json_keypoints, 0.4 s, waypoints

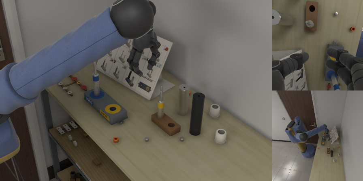R 722 -248 259, -1 2 -100, -100 4 1, 40, tips 0 -32 177, 15 30 178, -15 31 178. Base. Camera -178 -1323 1114, 51 64 -57, 78 -62 0
{"arm": {"points": [723.7, -250.2, 378.7, 751.8, -249.1, 258.3, 692.3, -246.7, 259.2], "thumb": [0.0, -31.7, 176.7], "index": [15.2, 30.0, 178.5], "middle": [-15.2, 30.7, 178.1]}, "base": [0.0, 0.0, 0.000]}

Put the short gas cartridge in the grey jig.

{"arm": {"points": [756.5, -330.1, 353.6, 786.1, -330.6, 233.6, 727.0, -327.8, 233.6], "thumb": [0.0, -31.7, 176.6], "index": [15.2, 30.7, 178.5], "middle": [-15.2, 30.9, 178.1]}, "base": [0.0, -0.1, 0.000]}
